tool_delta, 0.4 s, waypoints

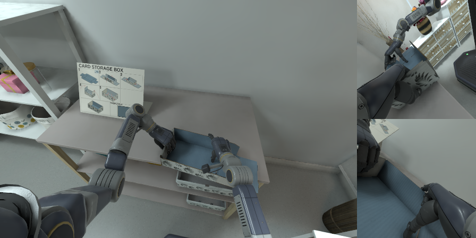R 159 621 412, -11 87 47, -6 -48 88, 77, tips 14 -15 121, 15 109 122, 6 44 74, -10 40 66, -21 39 59. L -56 635 405, 18 98 -8, -90 20 40, 4, tips 16 -38 123, 22 -57 125, 4 -56 124, -12 -56 120, -28 -56 110. Base. Camera 1463, 0 72 70, 100 0 0

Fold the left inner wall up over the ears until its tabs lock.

R499490512504501500484t500498499i502482505m500502502r501500500l501501499 L500502518516501500497t501485494i499510496m501504498r500499501l500501500 B500500500
